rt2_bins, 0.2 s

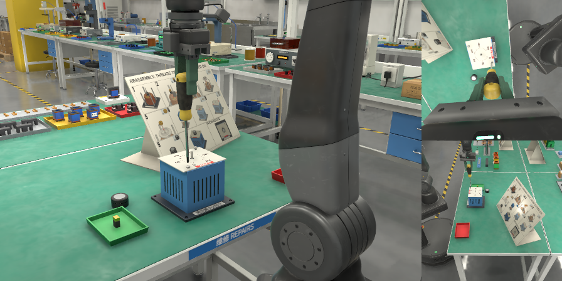R 356 -248 300, 0 0 -100, -77 64 0, 31. Base. Camera 86 553 469, 25 -91 -32, -96 -26 1

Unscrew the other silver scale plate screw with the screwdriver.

0 128 128 123 128 128 94 205 128 128 128
